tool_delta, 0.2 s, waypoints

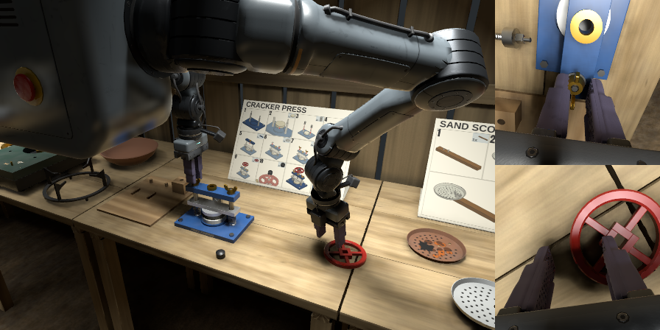R 204 557 758, 19 97 16, 66 0 -75, 50. L -163 452 908, 0 100 0, -46 0 -89, 20. Base. Camera 595, -1 42 91, 100 2 0

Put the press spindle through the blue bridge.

R500500500 L500500500500500501500 B500500500
